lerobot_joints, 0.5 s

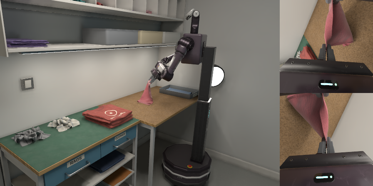R joints 58 43 -92 110 -27 -44 3, 496 -44 1029, 56 29 -78, 67 39 63, 3. L joints 21 15 -53 102 -67 -104 57, 441 59 1028, 56 30 -77, -67 -39 -63, 4. Torso joints 942. Base. Camera -386 2009 1517, 42 -86 -28, -89 -45 3
{"right_j1.pos": 57.8, "right_j2.pos": 43.5, "right_j3.pos": -92.4, "right_j4.pos": 109.5, "right_j5.pos": -26.6, "right_j6.pos": -44.1, "right_j7.pos": 3.3, "right_grip.pos": 3, "left_j1.pos": 20.9, "left_j2.pos": 15.4, "left_j3.pos": -53.1, "left_j4.pos": 102.3, "left_j5.pos": -67.0, "left_j6.pos": -104.2, "left_j7.pos": 56.8, "left_grip.pos": 3, "t1.pos": 941.6, "forward.pos": 0.0, "left.pos": 0.0, "turn_left.pos": 0.0}

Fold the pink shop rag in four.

{"right_j1.pos": 56.5, "right_j2.pos": 45.6, "right_j3.pos": -93.8, "right_j4.pos": 114.5, "right_j5.pos": -15.9, "right_j6.pos": -52.7, "right_j7.pos": 3.2, "right_grip.pos": 2, "left_j1.pos": 28.1, "left_j2.pos": 21.2, "left_j3.pos": -60.4, "left_j4.pos": 106.6, "left_j5.pos": -66.9, "left_j6.pos": -100.5, "left_j7.pos": 55.3, "left_grip.pos": 1, "t1.pos": 941.9, "forward.pos": 0.0, "left.pos": 0.0, "turn_left.pos": 0.0}
